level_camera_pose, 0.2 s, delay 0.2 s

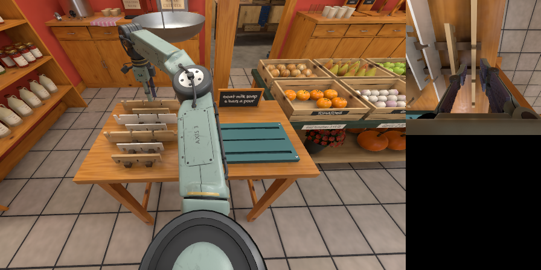R -247 406 615, 0 100 0, -3 0 100, 27. Base. Head 0 48. Camera 496, 0 74 67, 100 0 0
R438601404500600500497500600027 B500500500 E500500

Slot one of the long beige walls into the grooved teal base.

R438612404500600500497500600027
